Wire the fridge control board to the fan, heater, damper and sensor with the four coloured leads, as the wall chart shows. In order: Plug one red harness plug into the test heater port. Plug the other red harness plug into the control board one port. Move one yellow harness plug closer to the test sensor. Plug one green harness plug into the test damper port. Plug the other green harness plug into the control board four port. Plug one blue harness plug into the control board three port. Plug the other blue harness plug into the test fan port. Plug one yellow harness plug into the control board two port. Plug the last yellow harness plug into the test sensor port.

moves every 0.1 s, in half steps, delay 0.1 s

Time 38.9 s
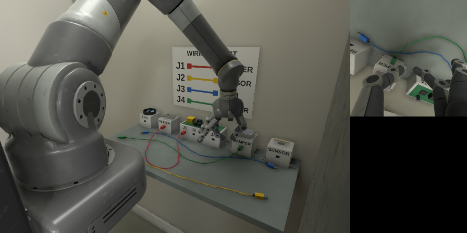C521 R549593438509598515401507515021t500477675i530613667m500521677r470613667e477460396

R387488542500446502500i500509492r500509492e466472481
R385496544499444504500i500507494r500507494e472478486
R387500544497444504500e471488494
R387502544498444502500
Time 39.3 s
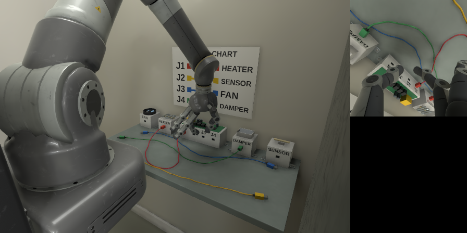C521 R520590450500599516406505467025t500475676i530621661m500523678r470621661e467453392

R387500544500444502500i500503497r500503497
R385498544499444504500
R387500544498444502500
R387502544498444502500i500503497r500503497
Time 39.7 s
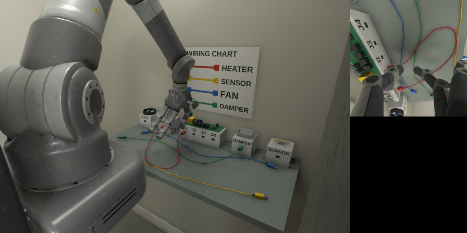C521 R495590460493599513428504430025t500475676i530619662m500523678r470619662e459453393

R384500546498444502500
R387498544498446502500i500503497r500503497
R385500544498444502500i500506494r500503497
R384502546498444502500r500503497e473522518
